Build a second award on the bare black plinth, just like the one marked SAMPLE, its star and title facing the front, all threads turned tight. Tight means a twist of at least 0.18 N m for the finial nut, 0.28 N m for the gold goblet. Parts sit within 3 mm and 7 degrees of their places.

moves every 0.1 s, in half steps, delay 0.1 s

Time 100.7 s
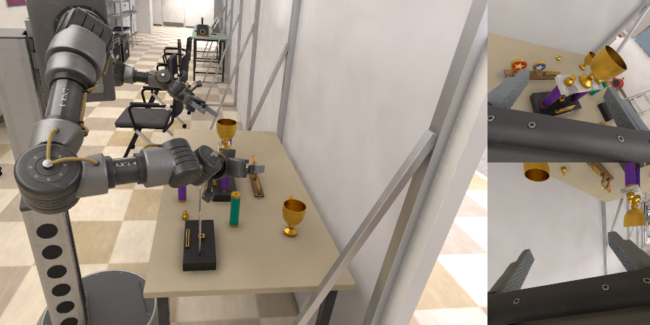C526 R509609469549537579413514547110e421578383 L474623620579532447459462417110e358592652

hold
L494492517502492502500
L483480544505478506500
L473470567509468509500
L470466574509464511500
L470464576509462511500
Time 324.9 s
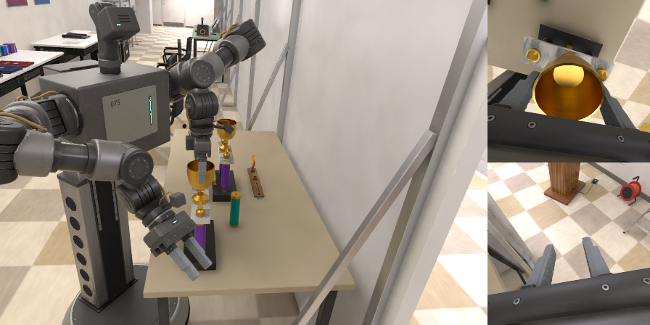C526 R489630385568557455459478411040e403560374 L477624478500600500497500400083e505529529

L498500502502616500500e486484500
L498500502502614500500
L498500502502616500500
L498500502502614500500e486484498
L498500502502614500500
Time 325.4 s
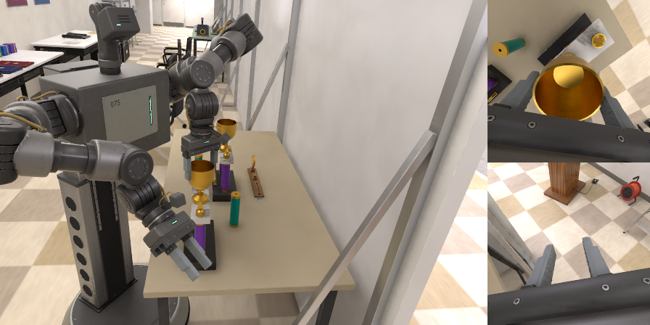C526 R488630384568557455459478411040e403560374 L477624478500600500414500449083e502526529

L498500502500616500500
L500500502500616500500
L500500502500616500500e484484498
L500500502500616500500
L500500502500614500500
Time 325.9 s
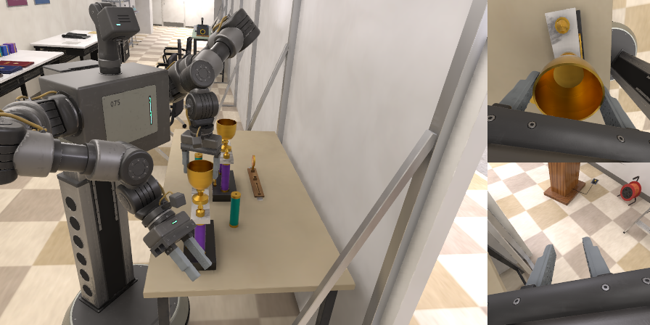C526 R488630385569557455459478411040e403560374 L477624478500600500411500546083e499522529

L500500502500614500500
L500500502500616500500e482486498
L500500502500616500500
L500500502500616500500
L500500502500604500500
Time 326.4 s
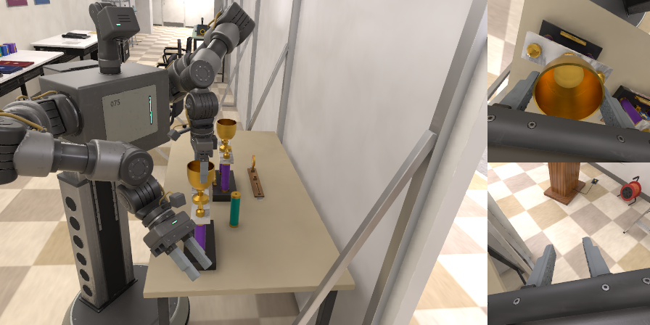C526 R488630384569557455459478411040e403560374 L477624478500600500491500600083e495520529

L500500502500586500500
L500500500500564500500
L500500500500550500500e488492497
L500500500500534500500
hold
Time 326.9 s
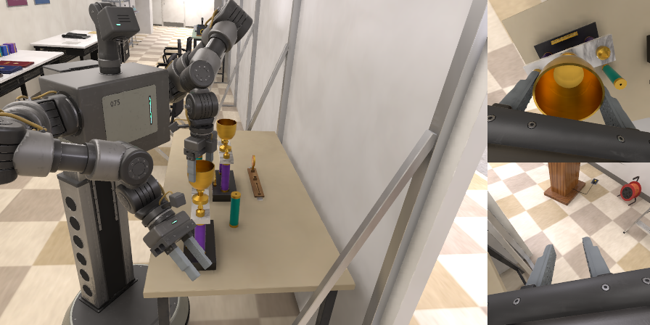C526 R488630385569557455459478411040e403560374 L477624478500600500550500586083e493518529

hold
hold
L500500502500504500519
hold
hold
hold
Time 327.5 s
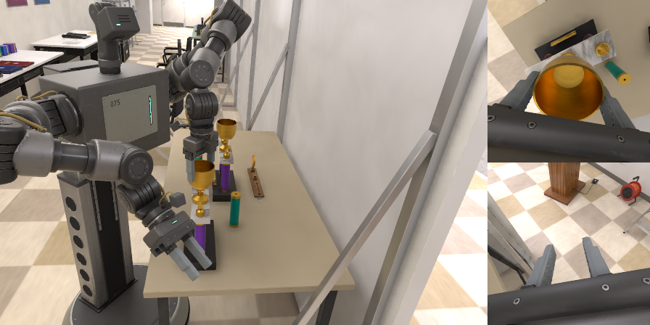C526 R488630384569557455459478411040e403560374 L477624479500600500554500584095e493518529

hold
hold
L498486500
L498464500
L498442502498500498500
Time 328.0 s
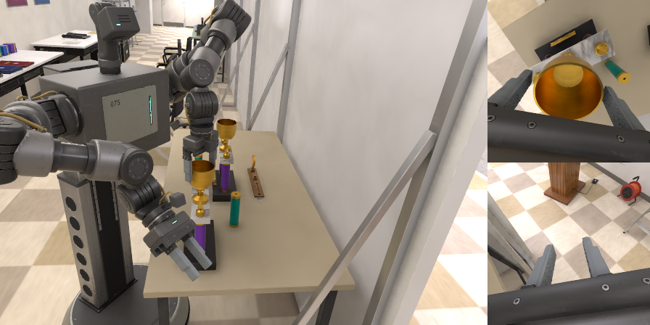C526 R488630384568557455459478411040e403560374 L477621479500600500555500584102e492516531

L497432508496500498500
L490432523489500495500
L483438544477500490500
L476448561470500487500
L473456567471500489500e486458608
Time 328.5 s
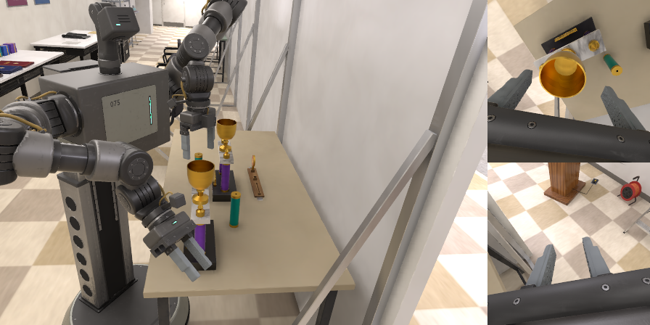C526 R488630384569557455459478411040e403560374 L474606486506599486555508583102e489505549

L478470555477500492500
L489484527
hold
hold
hold
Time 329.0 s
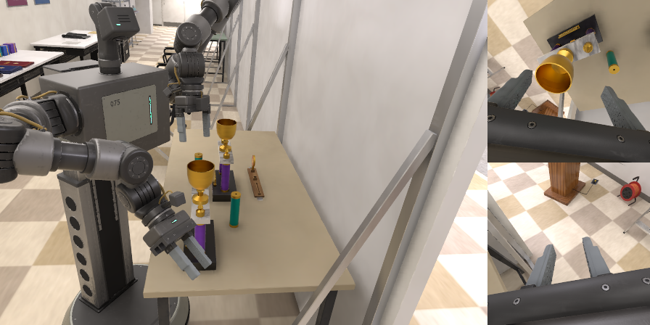C526 R488630384569557455459478411040e403560374 L472602493510597476555515582102e488502560

hold
hold
hold
hold
hold
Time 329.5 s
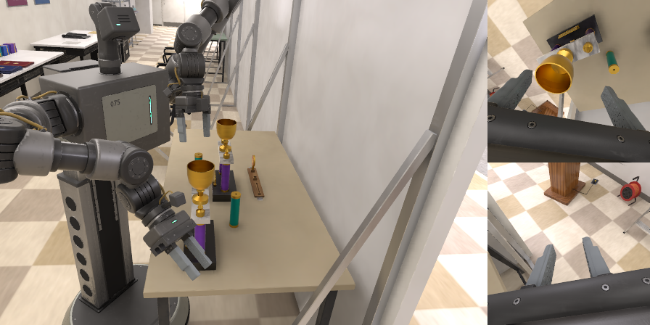C526 R488630385569557455459478411040e403560374 L472602493509597476555515582102e488502560

hold
hold
hold
hold
hold
hold
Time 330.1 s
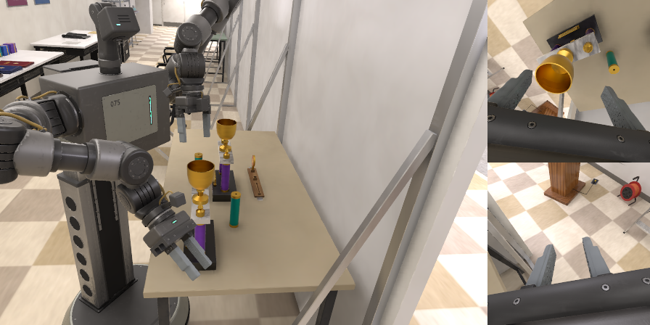C526 R488630385569557455459478411040e403560374 L472602493509597476555515582102e488502560

hold
hold
hold
hold
hold
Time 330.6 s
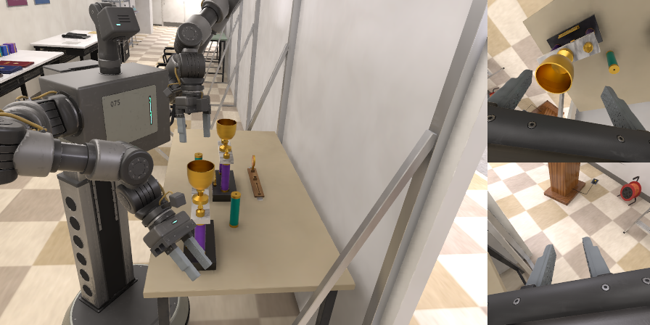C526 R488630385569557455459478411040e403560374 L472602493509597476555515582102e488502560

done
